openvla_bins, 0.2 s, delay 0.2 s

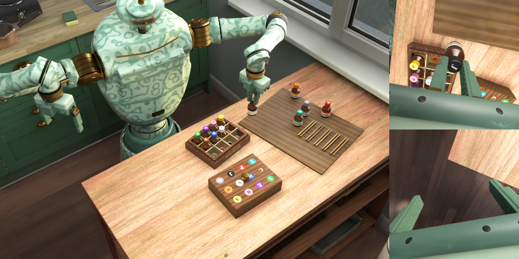R -420 -17 1323, 4 70 71, 94 22 -27, 110. L 225 -115 1593, 4 69 72, 70 49 -52, 21. Base. Camera 1237, -4 -71 -71

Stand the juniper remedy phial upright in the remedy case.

128 128 128 128 128 128 255 104 146 114 128 128 128 27 128 128 128
